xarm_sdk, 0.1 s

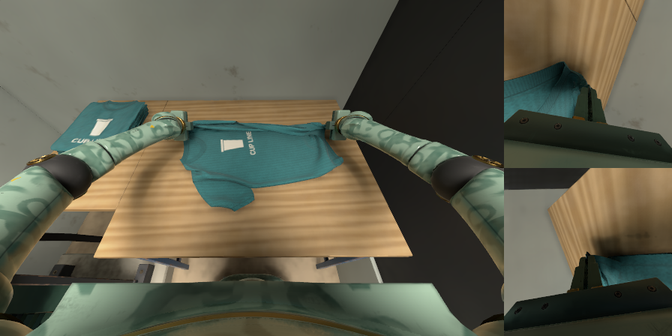R 732 -341 60, 77 -1 -64, -64 1 -77, 3. L 734 283 55, 76 1 -65, 65 -1 76, 4. Base. Head 0 55. Camera 146 0 564, 57 0 -82, 0 -100 0
right.set_servo_cartesian([732.1, -341.4, 60.3, -129.9, -0.1, -90.8])
right.set_gripper_position(25)
left.set_servo_cartesian([734.2, 282.7, 55.0, 130.3, -0.6, 89.8])
left.set_gripper_position(28)
base.move(0.0, 0.0, 0.0)
head.move(0.0, 54.9)

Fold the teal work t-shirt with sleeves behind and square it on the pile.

right.set_servo_cartesian([732.3, -342.4, 57.3, -129.5, 0.0, -90.7])
right.set_gripper_position(0)
left.set_servo_cartesian([734.6, 283.2, 52.3, 130.2, -0.6, 90.0])
left.set_gripper_position(0)
